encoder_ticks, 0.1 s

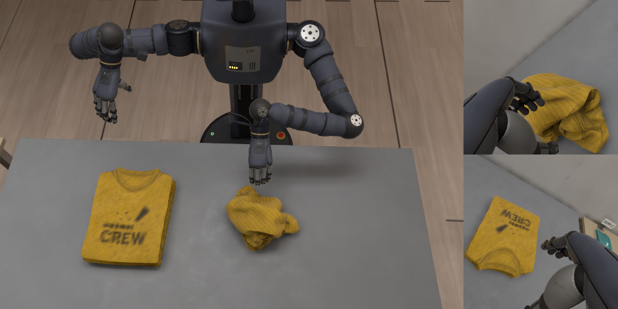R joints 105 79 -56 122 -90 113 -125, 380 -370 1183, -8 2 -100, 95 -29 -9, 96, tips 15 -12 123, 21 106 124, 4 106 125, -13 107 122, -28 104 102. L joints 69 28 -70 124 32 -104 78, 499 53 971, 15 1 -99, -99 0 -15, 55, tips 15 -12 124, 21 -82 125, 4 -82 125, -12 -82 122, -27 -84 109. Torso joints 655. Base. Camera 1087 54 2179, -48 -6 -88, -5 100 -4
3246,2945,1410,3433,1025,3339,628,96,15,-12,123,21,106,124,4,106,125,-13,107,122,-28,104,102,2838,2366,1248,3460,2415,866,2934,55,15,-12,124,21,-82,125,4,-82,125,-12,-82,122,-27,-84,109,655,0,0,2048

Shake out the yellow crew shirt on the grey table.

3246,2944,1410,3433,1026,3340,629,96,15,-12,123,21,106,124,4,106,125,-13,107,122,-28,104,102,2813,2338,1213,3443,2358,881,2955,55,15,-11,124,21,-82,125,4,-82,125,-12,-82,122,-27,-85,109,655,0,0,2048
